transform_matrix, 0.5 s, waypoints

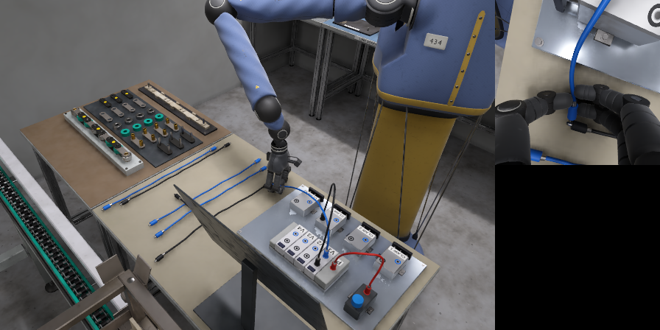R 407 -471 5, 6 8 -99, 98 -20 4, 2, tips 0 -18 159, 15 4 158, -15 9 160. Base. Camera 1529 -246 1087, -73 -23 -65, -31 95 2
matrix: 0.200 0.978 0.060 0.407 0.975 -0.204 0.083 -0.471 0.093 0.042 -0.995 0.005; gripper: 0.002; thumb: 0.000 -0.018 0.159; index: 0.015 0.004 0.158; middle: -0.015 0.009 0.160
base: 0.000 0.000 0.000

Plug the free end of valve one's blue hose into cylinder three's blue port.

matrix: 0.192 0.980 0.058 0.407 0.964 -0.199 0.179 -0.469 0.187 0.022 -0.982 0.033; gripper: 0.000; thumb: 0.000 -0.006 0.153; index: 0.015 -0.003 0.155; middle: -0.015 -0.001 0.155
base: 0.000 0.000 0.001
